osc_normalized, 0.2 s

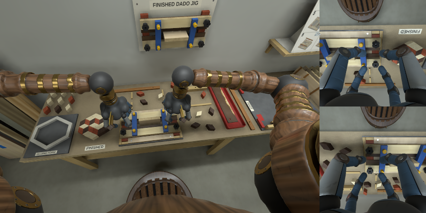R 462 -139 152, 1 0 -100, 71 70 1, 60, tips 0 -40 178, 39 1 178, 0 39 178, -40 0 179. L 463 153 153, 0 -1 -100, -69 72 -1, 59, tips 0 39 178, 39 0 179, 0 -39 178, -39 0 179. Base. Camera 108 -9 785, 55 -7 -83, -13 -99 0

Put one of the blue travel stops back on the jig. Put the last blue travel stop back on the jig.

[-0.135, -0.192, 0.133, 0.000, 0.000, 0.000, 0.38, 0.000, 0.000, 0.000, 0.000, 0.000, 0.000, 0.000, 0.000, 0.000, 0.000, 0.000, 0.000, -0.136, 0.195, 0.132, 0.000, 0.000, 0.000, 0.40, 0.000, 0.000, 0.000, 0.000, 0.000, 0.000, 0.000, 0.000, 0.000, 0.000, 0.000, 0.000, 0.000, 0.000, 0.000]
